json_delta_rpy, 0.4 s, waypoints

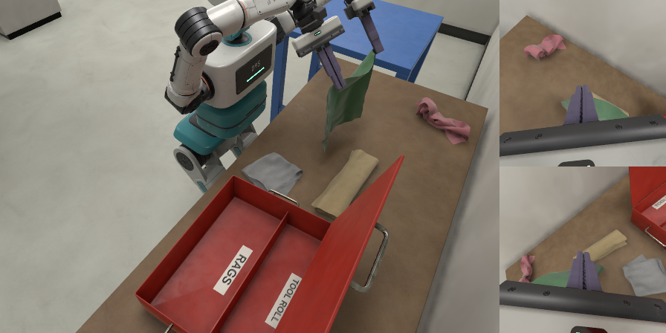R 444 -12 330, 66 -5 -75, -54 -73 -42, 2. L 460 227 331, 66 -5 -75, 45 -77 45, 2. Base. Camera 704 -803 904, -38 53 -76, 81 59 1

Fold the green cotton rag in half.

{"right": {"position": {"x": 30.9, "y": -7.1, "z": -19.8}, "rotation": {"roll": 0.4, "pitch": 2.0, "yaw": 0.1}, "grip": 0.01}, "left": {"position": {"x": 31.6, "y": 1.5, "z": -19.7}, "rotation": {"roll": -0.1, "pitch": 1.9, "yaw": -0.4}}, "base": {"forward": -0.1, "left": 0.0, "turn_left": 0.0}}
